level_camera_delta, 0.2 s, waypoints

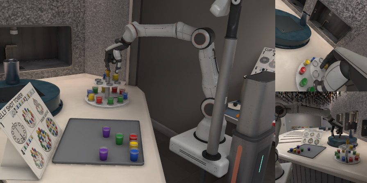R -127 466 1736, -1 100 1, -74 -1 67, 30, tips 21 31 176, 21 102 178, 9 62 105, -14 57 94, -30 56 84. Camera 719, 2 33 94, 100 -6 0

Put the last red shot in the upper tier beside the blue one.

R528524407499498499501t499500500i500500500m500500500r500500499l500500500
